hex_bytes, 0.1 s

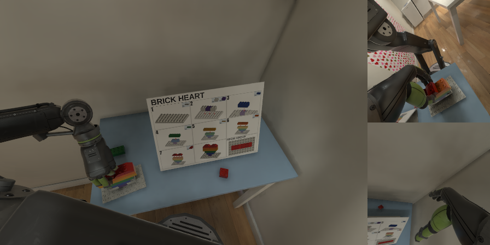R 249 102 442, 0 100 -1, 25 1 97, 96, tips 15 -12 123, 21 106 124, 4 106 125, -13 107 122, -28 104 102. L -251 526 183, 0 100 7, -35 -6 94, 27, tips 15 -25 124, 23 -67 126, 6 -67 125, -10 -43 56, -22 -42 50. Base. Camera 651, 0 80 60, 100 0 0

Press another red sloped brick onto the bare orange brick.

8008008008008008000008008008008008008008008008008008008008008008007F97FD80D800800800DFC800800800800800800800800800800800800800800800800800800
